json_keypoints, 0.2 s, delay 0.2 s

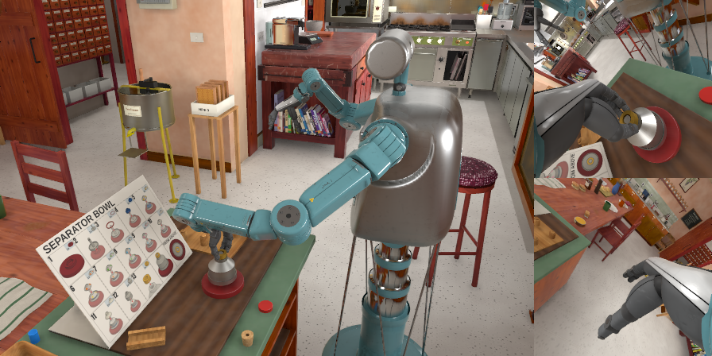R 486 -219 1130, 0 0 -100, 100 0 0, 96, tips 15 -12 123, 21 106 124, 4 106 125. L 465 373 936, 0 0 -100, 15 99 0, 27, tips 18 -24 124, 21 -66 126, 4 -65 125. Base. Camera -87 1302 1697, 36 -83 -44, -92 -39 -1
{"right": {"points": [486.6, -219.3, 1250.2, 428.4, -219.5, 1130.3, 544.4, -219.2, 1130.1], "thumb": [15.0, -12.0, 123.1], "index": [21.2, 105.6, 124.3], "middle": [4.0, 106.3, 125.3]}, "left": {"points": [464.5, 374.0, 1056.3, 468.5, 396.5, 936.2, 461.3, 350.3, 936.4], "thumb": [18.3, -24.0, 124.4], "index": [21.5, -66.2, 125.8], "middle": [3.9, -65.4, 125.0]}, "base": [0.0, 0.0, 0.000]}

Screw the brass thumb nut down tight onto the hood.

{"right": {"points": [486.7, -219.2, 1250.4, 428.5, -219.4, 1130.5, 544.5, -219.2, 1130.3]}, "left": {"points": [464.7, 373.8, 1056.3, 468.9, 397.3, 936.3, 460.4, 349.8, 936.4], "thumb": [18.4, -23.0, 124.4], "index": [21.4, -67.2, 125.9], "middle": [4.0, -66.4, 125.0]}}
